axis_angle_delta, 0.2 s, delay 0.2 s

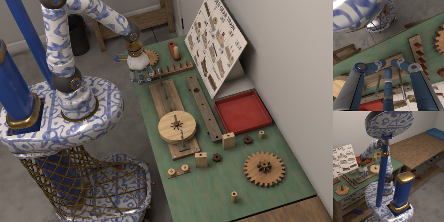R 326 103 939, 1 -1 -100, 71 71 0, 14, tips 0 -15 146, 13 8 146, -13 7 146. Base. Camera 488 -1097 2092, -5 66 -75, 99 -8 -13

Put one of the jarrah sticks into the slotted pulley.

position: -0.9 9.1 -2.1; rotation: 0.09 0.08 -0.99 3.6; gripper: 1.4; thumb: 0.0 0.0 0.0; index: 0.0 0.0 0.0; middle: 0.0 0.0 0.0
base: 0.0 0.0 0.0
